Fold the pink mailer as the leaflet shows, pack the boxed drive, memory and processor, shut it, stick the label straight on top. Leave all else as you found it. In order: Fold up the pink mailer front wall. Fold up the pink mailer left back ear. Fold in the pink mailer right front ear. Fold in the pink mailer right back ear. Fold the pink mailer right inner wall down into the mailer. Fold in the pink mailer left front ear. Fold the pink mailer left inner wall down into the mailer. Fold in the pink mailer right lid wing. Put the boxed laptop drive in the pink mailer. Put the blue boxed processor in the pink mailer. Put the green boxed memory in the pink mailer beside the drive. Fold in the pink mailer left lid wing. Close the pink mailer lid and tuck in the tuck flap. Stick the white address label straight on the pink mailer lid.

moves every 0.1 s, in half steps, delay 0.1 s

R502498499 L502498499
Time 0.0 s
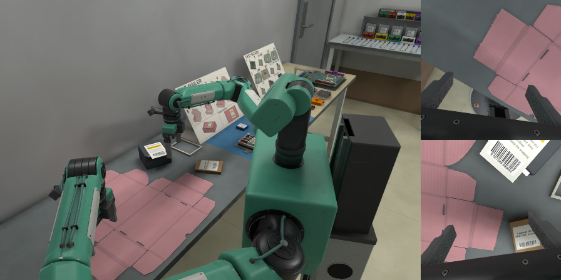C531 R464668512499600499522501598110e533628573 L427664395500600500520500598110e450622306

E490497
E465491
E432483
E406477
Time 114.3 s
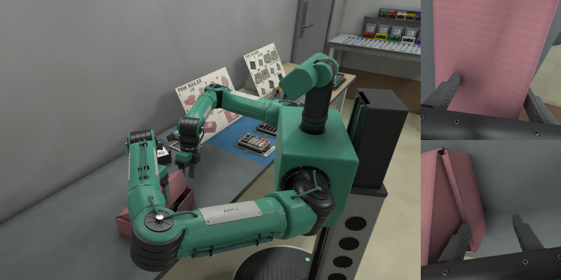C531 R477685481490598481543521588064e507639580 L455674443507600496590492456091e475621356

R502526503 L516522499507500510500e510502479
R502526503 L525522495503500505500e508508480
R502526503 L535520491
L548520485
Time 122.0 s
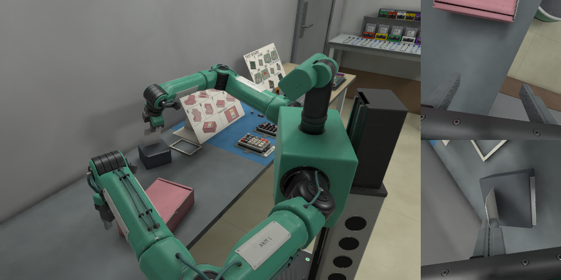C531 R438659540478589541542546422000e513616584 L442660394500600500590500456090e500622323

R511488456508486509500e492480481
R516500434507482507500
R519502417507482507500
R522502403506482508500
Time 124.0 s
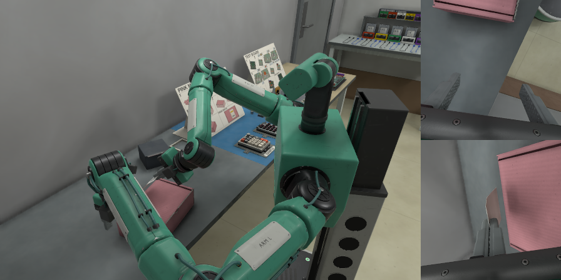C531 R455658455431564534558577472000e498594524 L442660394500600500590500456090e500622323

R502498503
hold
hold
R509518499
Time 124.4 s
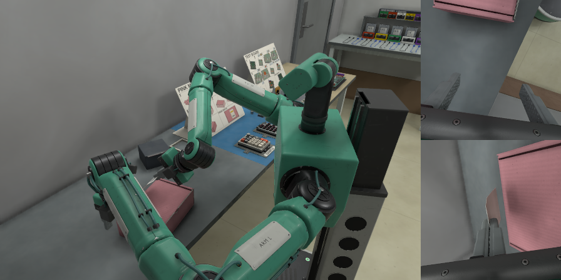C531 R455658455431564533558577473000e498594524 L442660394500600500590500456090e500622323

R514538495
R512536497
R509524499
R515524494
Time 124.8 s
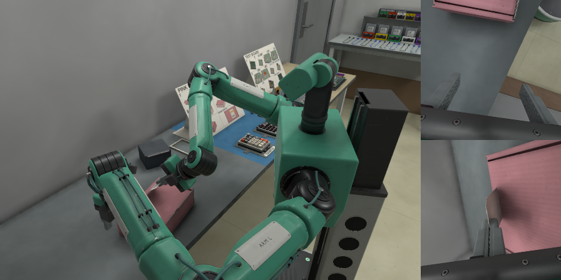C531 R457664454431564533558577473000e496597522 L442660394500600500590500456090e500622323

R527530489
R528532488
R523532492
R518532495
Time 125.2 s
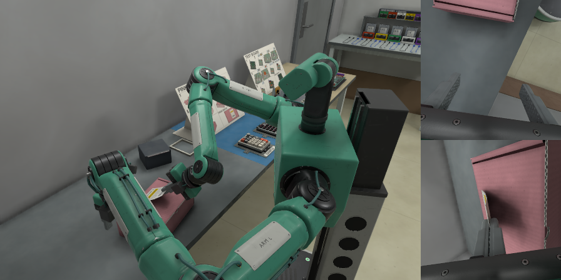C531 R461671452431564533558577473000e495600518 L442660394500600500590500456090e500622323

R515530497
R509526499
R504520499
R503510501
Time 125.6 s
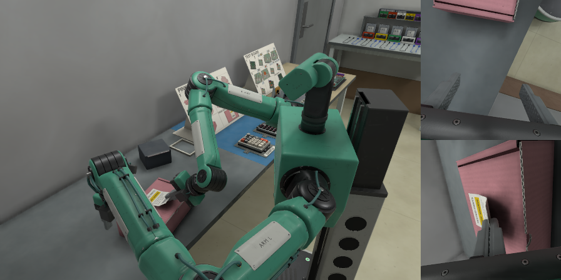C531 R464678451431564533558577473000e493603515 L442660394500600500590500456090e500622323

hold
hold
R504498502498500501514
hold
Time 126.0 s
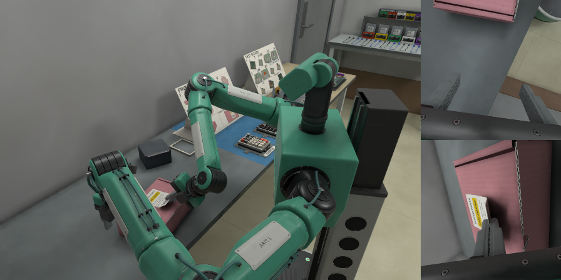C531 R464679450431564533558577473000e493604515 L442660394500600500590500456090e500622323

hold
hold
R503498501
R514498495
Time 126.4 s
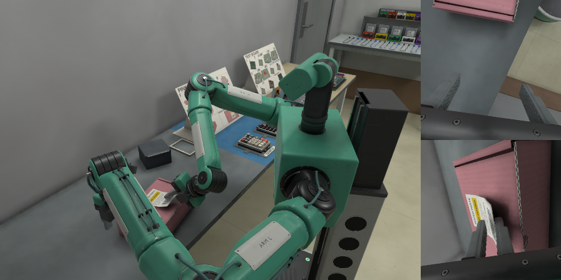C531 R464679450431564533558577472014e493604515 L442660394500600500590500456090e500622323

R527498489
R534496486
R534496486
R533496488
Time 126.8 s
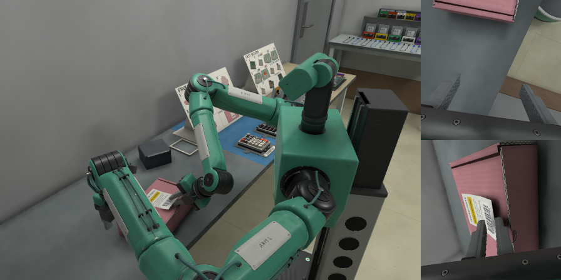C531 R468679448431564533558577472014e493604513 L442660394500600500590500456090e500622323

R528496488
R519498492
hold
hold
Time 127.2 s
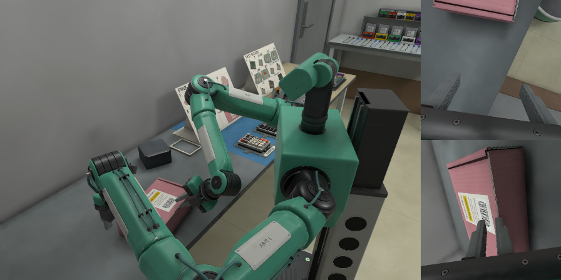C531 R474679445431564533558577472014e493604509 L442660394500600500590500456090e500622323

hold
R479490512488500472500
R456484520476502446500
R446490527470502438500
R451502524469500436500
